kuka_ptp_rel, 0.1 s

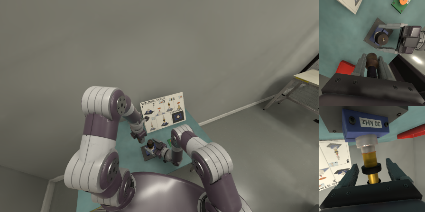R joints -34 52 54 83 -31 -83 -5, 367 153 121, 40 88 -25, -91 41 -1, 80. L joints 4 4 36 117 2 23 142, 341 205 229, 1 -1 -100, -55 -84 1, 33. Torso joints 787. Base. Camera 22 17 886, 70 13 -70, 19 -98 0

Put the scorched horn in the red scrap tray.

R: PTP_REL {A1 1.81, A2 -1.44, A3 1.31, A4 1.89, A5 -1.66, A6 -1.29, A7 -1.25}
L: PTP_REL {A1 3.93, A2 -0.33, A3 0.72, A4 0.90, A5 0.06, A6 -1.33, A7 -0.09}
L: GRIP(0.4)
